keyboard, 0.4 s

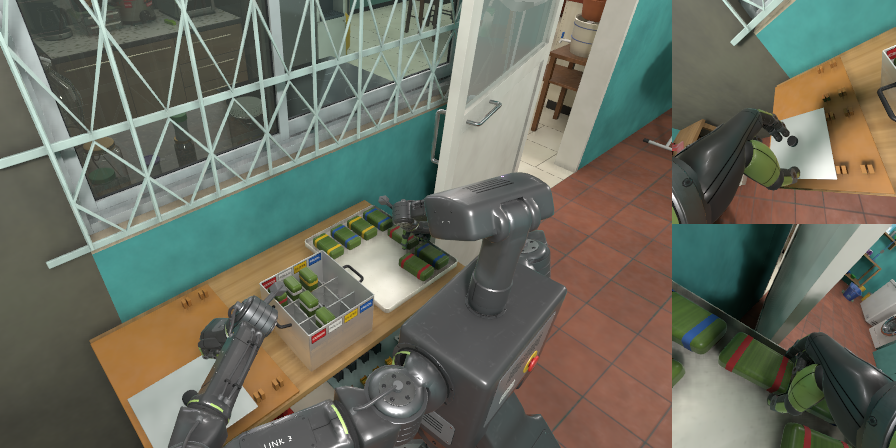R 253 1062 1236, -7 99 9, 76 0 64, 39, tips 15 10 124, 15 83 125, 6 43 74, -10 40 66, -21 39 60. L -239 870 639, -1 100 1, 88 2 -47, 50, tips 15 -14 124, 24 -79 125, 7 -79 125, -10 -40 66, -22 -39 60. Base. Camera 1089, 0 62 78, 100 1 0

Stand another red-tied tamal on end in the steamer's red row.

R> d1 x20 thumb 1 10 0 index 1 -11 0 middle 0 0 -2 ring 0 0 -2 little 0 1 -3 L> x1
